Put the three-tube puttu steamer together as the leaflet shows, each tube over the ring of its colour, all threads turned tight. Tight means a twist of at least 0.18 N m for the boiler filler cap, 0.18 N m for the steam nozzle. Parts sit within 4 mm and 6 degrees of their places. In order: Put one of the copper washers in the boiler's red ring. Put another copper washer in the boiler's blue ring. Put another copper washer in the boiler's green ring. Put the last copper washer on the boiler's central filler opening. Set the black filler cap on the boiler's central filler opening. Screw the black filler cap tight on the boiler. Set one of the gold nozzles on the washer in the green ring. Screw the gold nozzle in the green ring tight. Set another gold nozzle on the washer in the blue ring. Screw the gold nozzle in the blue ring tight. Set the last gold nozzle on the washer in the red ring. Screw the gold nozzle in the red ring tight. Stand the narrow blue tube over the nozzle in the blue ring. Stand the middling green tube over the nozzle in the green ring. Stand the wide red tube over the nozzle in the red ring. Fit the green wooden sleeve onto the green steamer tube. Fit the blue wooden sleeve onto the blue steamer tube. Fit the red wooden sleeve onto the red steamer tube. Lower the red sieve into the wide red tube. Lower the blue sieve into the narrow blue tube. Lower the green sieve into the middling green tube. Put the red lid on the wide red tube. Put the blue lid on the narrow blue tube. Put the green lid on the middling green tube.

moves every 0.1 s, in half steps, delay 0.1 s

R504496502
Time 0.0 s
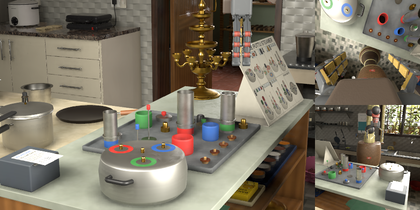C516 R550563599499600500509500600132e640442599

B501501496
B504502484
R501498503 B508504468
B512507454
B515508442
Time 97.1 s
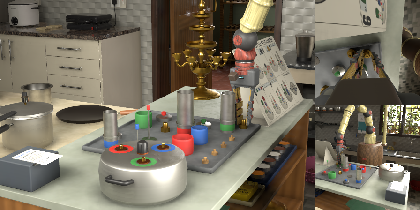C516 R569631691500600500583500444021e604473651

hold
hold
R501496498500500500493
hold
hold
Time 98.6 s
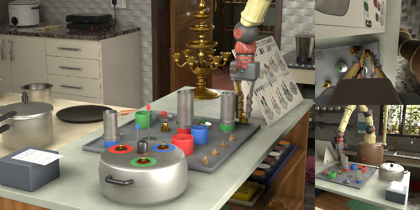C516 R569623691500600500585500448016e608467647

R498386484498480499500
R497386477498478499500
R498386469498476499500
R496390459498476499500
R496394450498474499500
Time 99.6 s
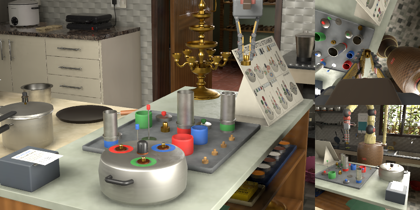C516 R565570669499600501599501489016e633443613

R455460402498470499500
R447476401498472499500e491490481
R445488402497474501500
R442500403497476501500
R442510403497476501500
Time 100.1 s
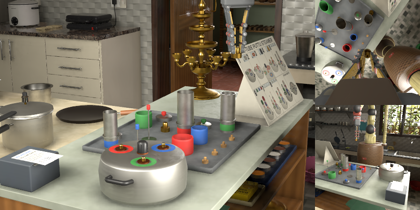C516 R553561643500600501599500515016e635440605

R441516405497476501500
R440522406497478501500
R442528409497482501500
R441532411497484501500
R441532411499488502500
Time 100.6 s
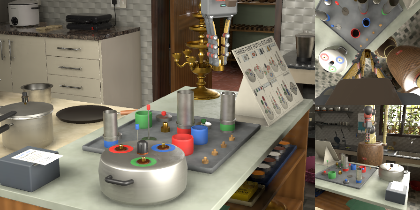C516 R537566618501600501594499534016e624442602

R439534410499488502500
R439534410498488504500
R438536412497488503500
R437534414497488501500
R436536416497488501500
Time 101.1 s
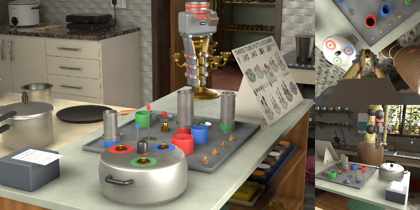C516 R520575594500600501590499545016e607448596

R435538415499486502500
R435538415499486502500
R436538416499484502500
R436540417498482504500
R437544420498480504500
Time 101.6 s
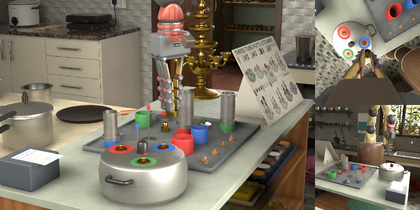C516 R502586572501600501583499556016e588460586

R438546423497476501500
R446546433497472501500
R459542449499472502500
R480530472499478502500
R494516489499486502500
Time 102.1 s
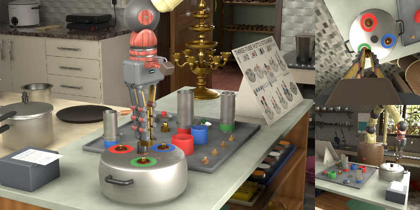C516 R487598553501600501569499573016e573474576

R501508498
R504504502499498502500
R502502501
hold
R503498499
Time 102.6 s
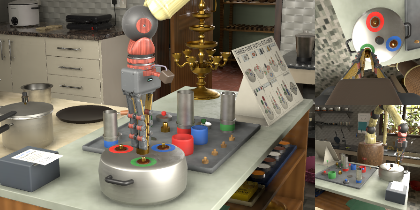C516 R485601552500600500564500577016e572477575

hold
hold
hold
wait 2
R505494504
hold
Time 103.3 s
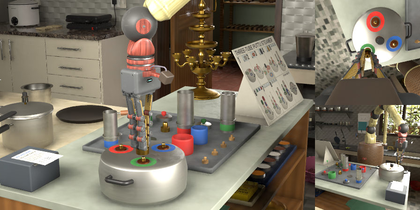C516 R485602552500600500564500577016e572477575

hold
hold
hold
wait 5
R503498499
R503502497
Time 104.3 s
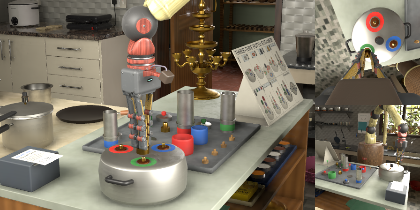C516 R486601552500600500564500577016e572476575

R505504498
R504506500
R504506500
R504506502
R502504501
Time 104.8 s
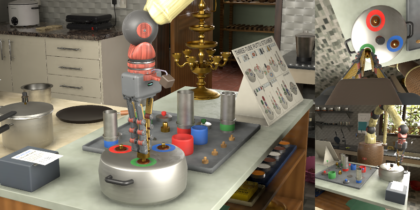C516 R486604552500600500564500577016e571478575

R502504501
R503504499
hold
hold
R502502501500540500500
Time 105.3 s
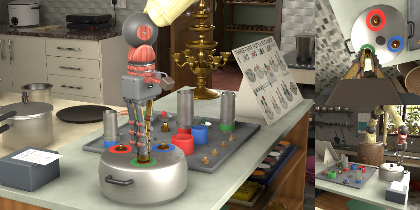C516 R486605552500600500564500577016e571479575

R502502501500580500500
R504502502499596502500
R504502502501598503500
R504502502502598501500
R504502502500598500500
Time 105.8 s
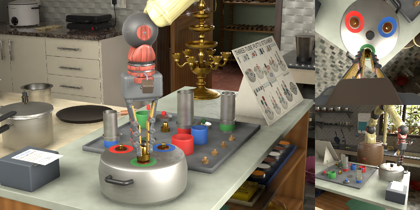C516 R486605552500600500599500515016e571479575

R504502502500600500500
R504502502500600500500
R505502502502598501500
R505502502502594501500
R505502502502578501500
